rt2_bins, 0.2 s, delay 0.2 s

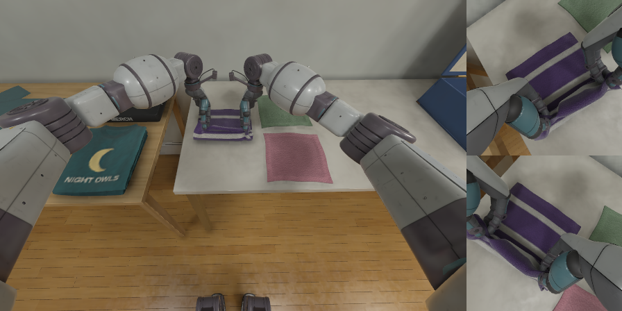R 755 -55 59, -71 4 -70, 70 7 -71, 2, tips 24 51 151, 30 73 155, 5 73 154. L 762 131 61, -70 -4 -71, -71 6 70, 1, tips 23 -49 152, 29 -71 154, 6 -70 153. Base. Head 0 54. Camera 193 0 623, 58 0 -81, 0 -100 0

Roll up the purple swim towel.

0 132 128 124 128 130 129 255 128 128 128 128 128 128 128 128 128 132 128 124 128 130 129 255 128 128 128 128 128 128 128 128 128 128 128 128 128 128
